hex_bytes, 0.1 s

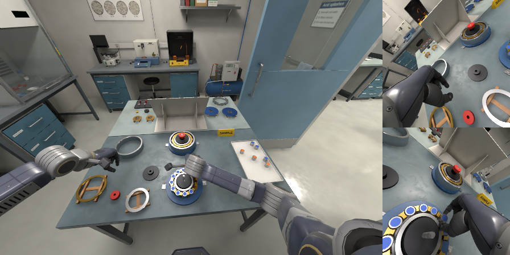R -9 617 371, 0 100 0, -7 0 100, 12, tips 15 27 124, 15 64 126, 6 45 63, -10 42 56, -22 42 51. L -342 509 318, 0 100 0, -9 0 -100, 6, tips 15 -32 125, 16 -62 125, 6 -44 74, -10 -40 66, -22 -39 60. Base. Camera 681, 0 66 76, 100 0 0

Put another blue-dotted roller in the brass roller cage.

800800800800800800D4B8057EA800804817801800800800800800800800800800800800800800800800F1D800800800800800800800800800800800800800800800800800800
